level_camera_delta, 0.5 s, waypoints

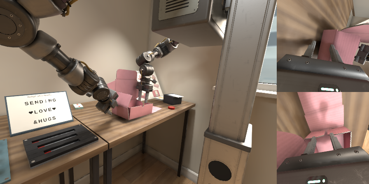R 42 222 867, -6 100 6, 74 9 -66, 46. L -128 230 674, 14 66 74, 47 -70 54, 47. Base. Camera 299, 1 19 98, 100 -5 0

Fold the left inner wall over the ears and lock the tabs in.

R501509499499500499503 L480505485498501502503 B500500500
